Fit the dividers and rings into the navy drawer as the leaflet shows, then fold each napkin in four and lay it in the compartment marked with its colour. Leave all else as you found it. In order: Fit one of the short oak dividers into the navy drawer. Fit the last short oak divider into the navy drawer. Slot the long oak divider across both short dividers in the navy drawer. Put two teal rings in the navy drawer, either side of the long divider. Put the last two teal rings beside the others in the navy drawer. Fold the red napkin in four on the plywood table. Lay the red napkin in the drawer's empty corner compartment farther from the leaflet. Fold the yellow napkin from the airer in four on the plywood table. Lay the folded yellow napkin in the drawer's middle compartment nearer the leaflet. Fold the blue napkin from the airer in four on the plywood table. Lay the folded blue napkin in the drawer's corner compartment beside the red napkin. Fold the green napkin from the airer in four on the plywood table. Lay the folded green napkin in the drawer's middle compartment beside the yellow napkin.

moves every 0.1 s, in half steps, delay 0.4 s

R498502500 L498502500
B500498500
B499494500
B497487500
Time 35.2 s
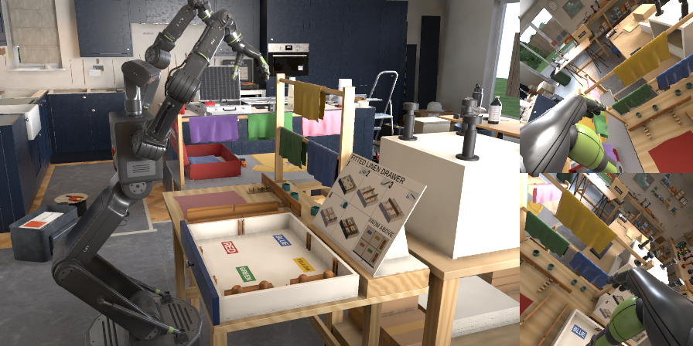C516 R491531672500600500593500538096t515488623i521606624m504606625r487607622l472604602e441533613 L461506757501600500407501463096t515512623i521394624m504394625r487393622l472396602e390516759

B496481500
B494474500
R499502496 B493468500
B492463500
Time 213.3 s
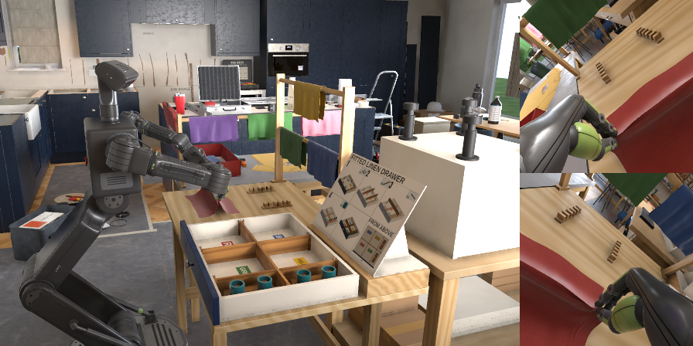C516 R458657708502600501595498531000t515537624i525549625m506549625r490543556l478542551e464614629 L436657767502600500405502469000t515467625i524454624m507452626r490457556l478459551e344592791

R499494496 L500492500
R499486496 L500484500
R499476496 L498474500
R500468498 L498466500
R500464498e507474505 L500462500
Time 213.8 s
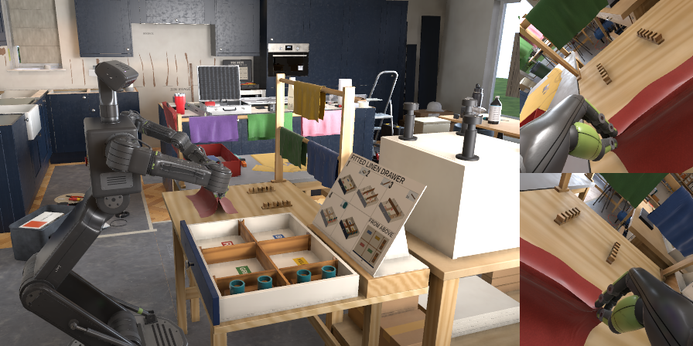C516 R457656708502600501595498531000t515537624i525549625m506549625r490543556l478542551e464613629 L437656767501600500405501469000t515467625i524454624m507452626r490457556l478459551e344592791

R500462498e511458505 L500460500
R499460496e511448505 L498460498
R499462496e512444498 L500460498
R501466492e510446497 L501464494
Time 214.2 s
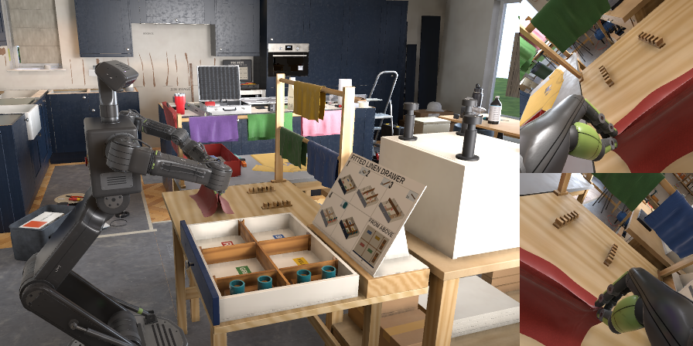C516 R457650708502600501595498531000t515537624i525549625m506549625r490543556l478542551e465610630 L437650767502600500405502469000t515467625i524454624m507452626r490457556l478459551e343590791

R504470485e508460489 L503468490
R505476479e508464483 L505474481
R508482471e510460470 L508480473
R511488464e509470464 L509488466
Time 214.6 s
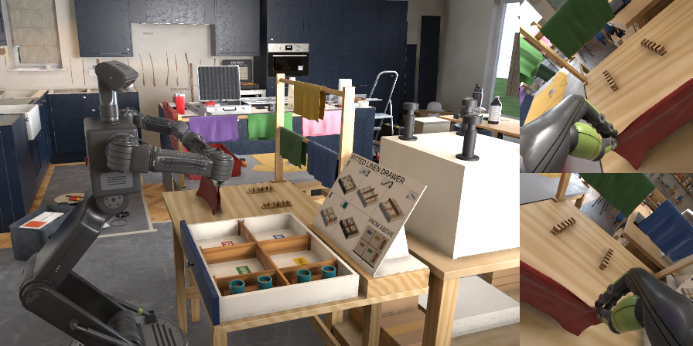C516 R458642708502600501595498531000t515537624i525549625m506549625r490543556l478542551e467599630 L437641767502600500405502469000t515467625i524454624m507452626r490457556l478459551e343589791

R513492462 L511490464
R512494460 L511492462
R512492458 L512492460
R512494458 L512494460
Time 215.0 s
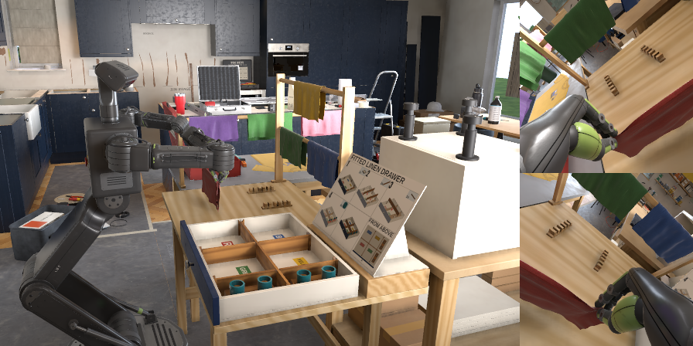C516 R459636702502600501595498531000t515537624i525549625m506549625r490543556l478542551e469592625 L438636761502600500405502469000t515467625i524454624m507452626r490457556l478459551e347587791

R512494460 L511494462e536488497
R511494464 L509494464
R509494466 L508494469
R506498473 L507496475
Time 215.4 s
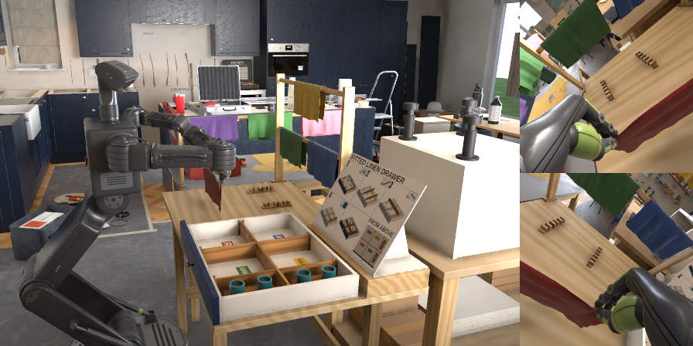C516 R462635695502600501595498531000t515537624i525549625m506549625r490543556l478542551e470591616 L441634754501600500405502469000t515467625i524454624m507452626r490457556l478459551e355587791

R503500481 L506498483
R501500490
L500500498
hold
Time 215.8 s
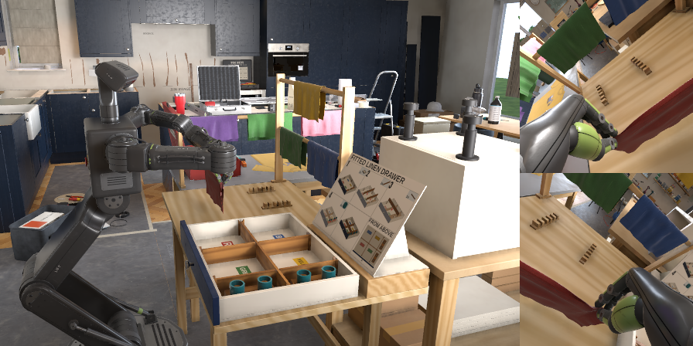C516 R464633688502600501595498531000t515537624i525549625m506549625r490543556l478542551e470591609 L443633747502600500405502469000t515467625i524454624m507452626r490457556l478459551e361585790

hold
hold
hold
R502510500 L500510500
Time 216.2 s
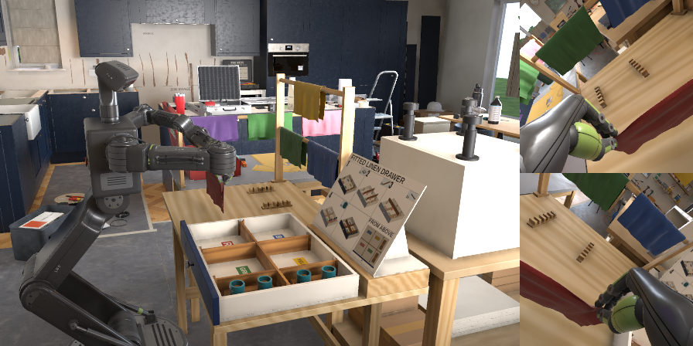C516 R465633686502600501595498531000t515537624i525549625m506549625r490543556l478542551e470591608 L444633745502600500405502469000t515467625i524454624m507452626r490457556l478459551e362585790

R504518499 L502518502
R506528501e500504498 L505528503
R508534501e499512496 L507534503
R510536503e499518496 L508536503
R512536502e498516500 L511536505
R517534504498500502500 L515534506500500502500
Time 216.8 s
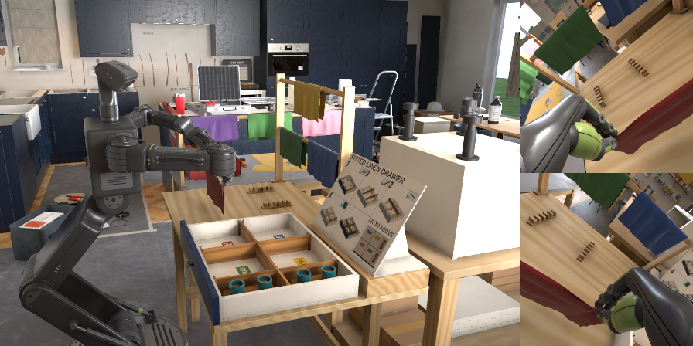C516 R465636687502600501595498531000t515537624i525549625m506549625r490543556l478542551e470592607 L445636746502600500405502469000t515467625i524454624m507452626r490457556l478459551e363586790

R519532505499500504500 L519530507499500504500
R523530507499500504500 L523530509499500504500
R525530507499500504500 L523530509499500504500
R525528507499500504500 L523528509499500504500
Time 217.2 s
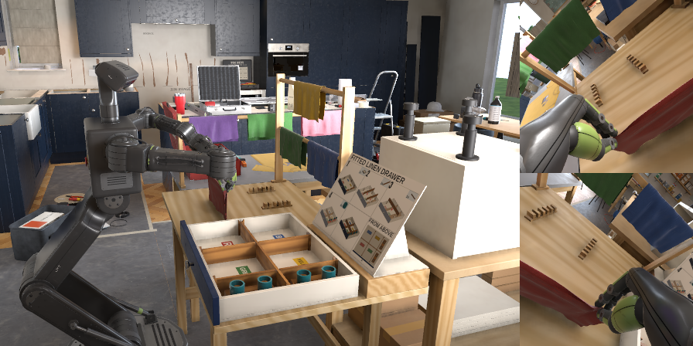C516 R469644688500600500595500531000t515537624i525549625m506549625r490543556l478542551e470595607 L448644747501600500405501469000t515467625i524454624m507452626r490457556l478459551e365589790

R525530507499500506500 L523528509499500506500
R525530507 L523528509
R525528507499500504500 L524528511499500504500
R525528507499500504500 L524528511499500506500
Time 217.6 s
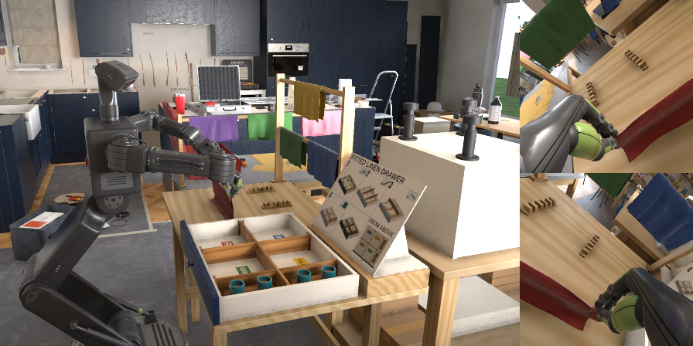C516 R473649689497600499595503531000t515537624i525549625m506549625r490543556l478542551e470598607 L452649748497600499405497469000t515467625i524454624m507452626r490457556l478459551e370591789

R525528507499500506500 L526528510499500506500
R527528506499500506500 L526526510499500504500e525504490
R527526508499500504500 L526526510499500504500e525500490
R527526508499500504500 L526524510499500506500
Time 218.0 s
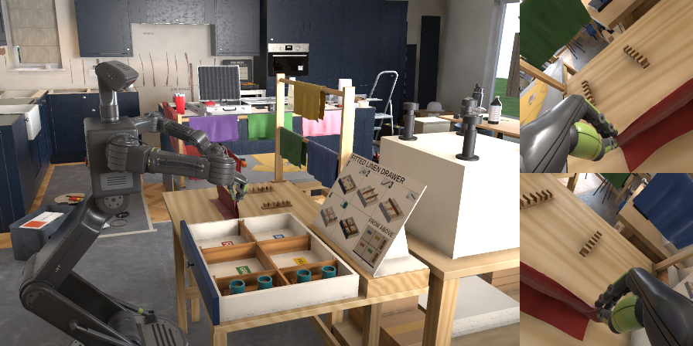C516 R479655691493600497595508531000t515537624i525549625m506549625r490543556l478542551e469601608 L458655750492600497405492469000t515467625i524454624m507452626r490457556l478459551e375593787

R527526506499500506500 L528524510501500506500
R527526506499500506500 L528524510499500504500
R527526508499500506500e500500514 L526526512499500504500
R527526508497500507500e499502518 L526526512499500506500
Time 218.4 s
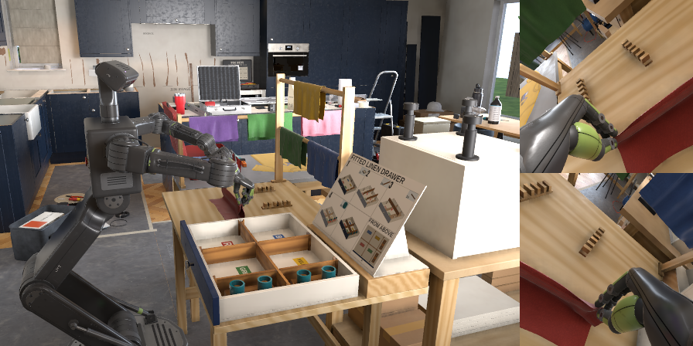C516 R484660693489599496594512531000t515537624i525549625m506549625r490543556l478542551e469603610 L463659752488599496406488469000t515467625i524454624m507452626r490457556l478459551e380593785

R529522508497500505500e499504518 L528524512499500506500
R531522508499500504500 L530520512499500506500
R533522507499500506500 L530520512499500506500
R531520508499500506500 L530518512499498506500
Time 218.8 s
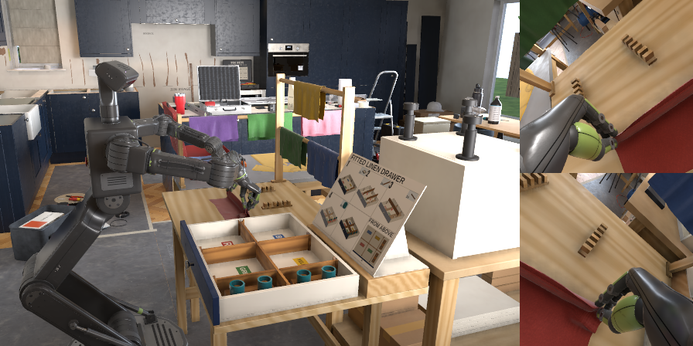C516 R490665695484599495594517531000t515537624i525549625m506549625r490543556l478542551e469604613 L469664754484599494406483470000t515467625i524454624m507452626r490457556l478459551e386595782

R529518508499500506500 L528518512499498506500
R521514505499500504500 L520514509501500504500
R514510502 L511510507
L505504505
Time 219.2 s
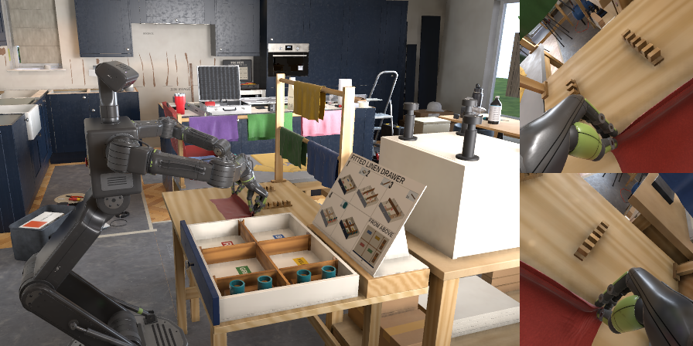C516 R496669697479598493593522530000t515537624i525549625m506549625r490543556l478542551e468606618 L476668756479598493407478469000t515467625i524454624m507452626r490457556l478459551e393598778

L501502504500500500500
hold
hold
R502502498 L500500502t504461482i494514493
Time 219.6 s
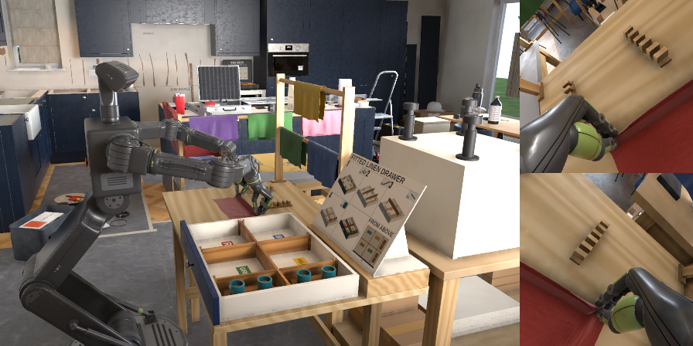C516 R500670698477597493592524530000t515537624i525549625m506549625r490543556l478542551e468606620 L479670757477597492408476470000t515467625i524454624m507452626r490457556l478459551e396599776

R504502499t503524489i496494496m499492494r500499502l500499501 L501500504t503472488i497506497m499508494r500501502l500500501
R504500499t501503498i499507500m500508499r500499503l500499503 L503500504t501493496i500491500m500491499r500501504l501502505
R504500499t500488500i500516501m500516500r500498508l501497506 L503500504t499508499i500482501m499482500r500502508
R504500499t500484501i499517500m501518500r500499505l501498507 L502498502t499512500i500482501m498483500l501502507
R502500502500498500500t500485501i499515500m500514501 L502498500i499484500m499486500r500501505
